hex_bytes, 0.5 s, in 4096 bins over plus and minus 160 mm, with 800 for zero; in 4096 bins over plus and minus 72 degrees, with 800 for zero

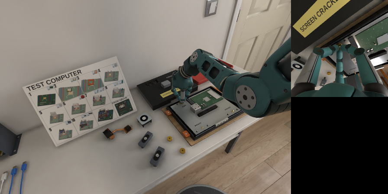R 118 503 515, 1 100 0, 80 -1 -60, 5, tips 0 -11 152, 10 6 153, -10 6 153. Base. Camera 559, -9 67 74, 99 13 0

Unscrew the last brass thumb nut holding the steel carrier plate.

7FF8018898037F7A54F69800800800800800800800800800800800800
